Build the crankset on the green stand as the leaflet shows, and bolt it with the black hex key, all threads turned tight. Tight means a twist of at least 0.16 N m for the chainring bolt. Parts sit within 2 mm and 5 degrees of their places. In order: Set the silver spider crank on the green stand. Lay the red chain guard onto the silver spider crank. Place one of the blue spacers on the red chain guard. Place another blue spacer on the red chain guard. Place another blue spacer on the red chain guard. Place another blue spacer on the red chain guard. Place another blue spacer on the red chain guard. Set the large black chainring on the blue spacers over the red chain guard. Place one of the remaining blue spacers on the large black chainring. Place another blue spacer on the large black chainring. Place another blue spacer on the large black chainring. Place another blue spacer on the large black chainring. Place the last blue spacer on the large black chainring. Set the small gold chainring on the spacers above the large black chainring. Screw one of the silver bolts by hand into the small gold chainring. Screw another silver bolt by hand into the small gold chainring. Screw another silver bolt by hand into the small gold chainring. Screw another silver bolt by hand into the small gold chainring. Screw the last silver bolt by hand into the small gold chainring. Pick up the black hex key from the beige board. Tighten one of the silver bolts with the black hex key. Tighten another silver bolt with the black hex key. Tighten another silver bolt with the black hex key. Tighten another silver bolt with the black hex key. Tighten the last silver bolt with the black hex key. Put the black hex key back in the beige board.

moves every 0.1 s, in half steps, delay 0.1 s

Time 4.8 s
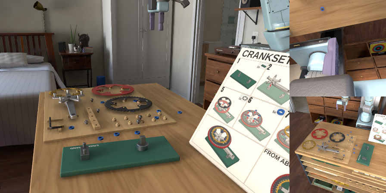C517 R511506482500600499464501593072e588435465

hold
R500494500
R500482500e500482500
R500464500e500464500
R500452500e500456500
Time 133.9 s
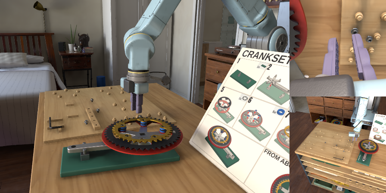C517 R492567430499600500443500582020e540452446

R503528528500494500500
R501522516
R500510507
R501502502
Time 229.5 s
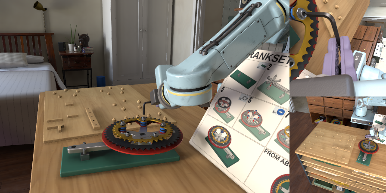C517 R506552409477547585486412545004e580482392

hold
R499502503500492500500
R497504507502484499500
R497504507503480501500
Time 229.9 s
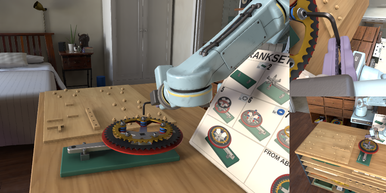C517 R506552409474547584484412544004e581481392

R497504507503480501500
R497504507503480501500
R497504507503482501500
R498502504500490500500
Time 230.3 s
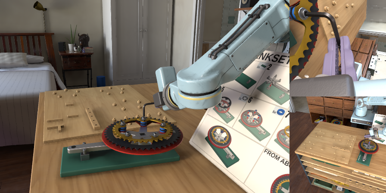C517 R505553411462545581478411540004e585479391

R500502500500496500500
R500506500
R500508500
R500506500
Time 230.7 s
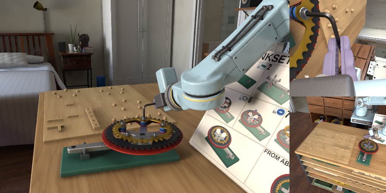C517 R505554411459545580477411539004e586479391

hold
hold
R500502500500500500510
R500502500500500500508
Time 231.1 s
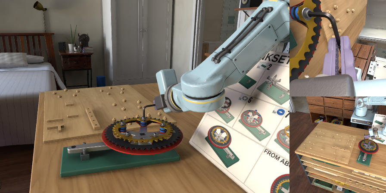C517 R505554411459545580477411539004e586480391

R500500500
hold
hold
R502502496
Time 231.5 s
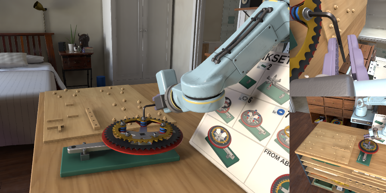C517 R505555411459545580477411539014e585480391

R506504491
R510502482
R511494479
R508490486
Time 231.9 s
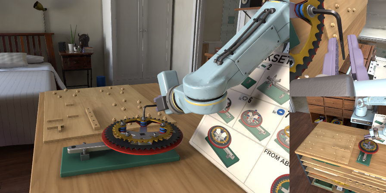C517 R506555408459545580477411539014e587480390

R501486494497500499500
R496482500487500494500
R491480501475500490500
R488484500461498486500
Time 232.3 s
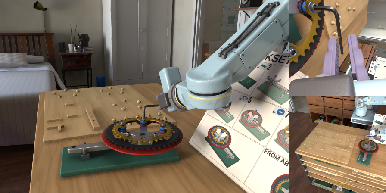C517 R506552407461551576475414544014e585473394

R486492497452498483500
R485494498447498479500
R483496496447496479500
R485496495450496479500
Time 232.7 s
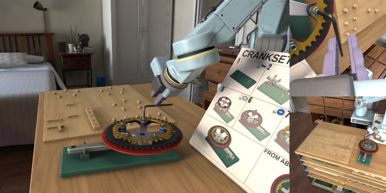C517 R503550407468579552464439571014e575456408

R487494494450496479500
R488494496452494480500
R489494497456494482500
R490498495461496486500
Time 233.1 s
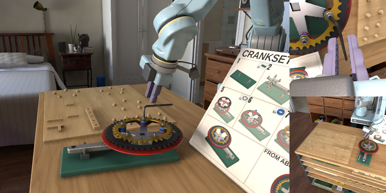C517 R501549405480596519455473585014e564445426

R491502496467496488500
R493508497475496490500
R496512498483496492500
R499512498490498495500
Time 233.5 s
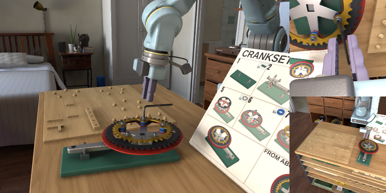C517 R499550405487599497452496587014e555443437

hold
hold
hold
hold
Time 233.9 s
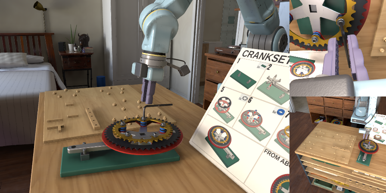C517 R499551404489599494451500587014e554443438

R498508504492500495500
R497516507487500490500
R495524508489500490500
R498526501495500496486
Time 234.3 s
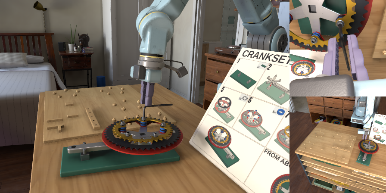C517 R498554406494599488451508587014e549445443

R499518498
hold
R499502503
R499502503
